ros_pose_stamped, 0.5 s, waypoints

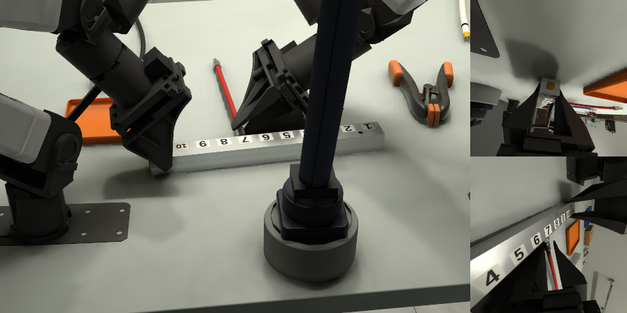R 216 61 21, -10 83 -55, -9 54 84, 18. L 165 166 17, 8 -62 -78, 99 13 0, 30. Camera -638 103 578, 82 -3 -58, -4 -100 -1
right_pose: {position: {x: 0.2161, y: 0.0607, z: 0.0212}, orientation: {x: 0.063, y: -0.877, z: -0.475, w: 0.022}}
right_gripper: {position: 0.0182}
left_pose: {position: {x: 0.1652, y: 0.1660, z: 0.0173}, orientation: {x: 0.622, y: 0.710, z: -0.217, w: 0.249}}
left_gripper: {position: 0.0299}

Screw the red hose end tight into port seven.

right_pose: {position: {x: 0.2158, y: 0.0596, z: 0.0193}, orientation: {x: 0.063, y: -0.898, z: -0.435, w: 0.018}}
right_gripper: {position: 0.0005}
left_pose: {position: {x: 0.1660, y: 0.1668, z: 0.0176}, orientation: {x: 0.627, y: 0.705, z: -0.215, w: 0.251}}
left_gripper: {position: 0.0206}
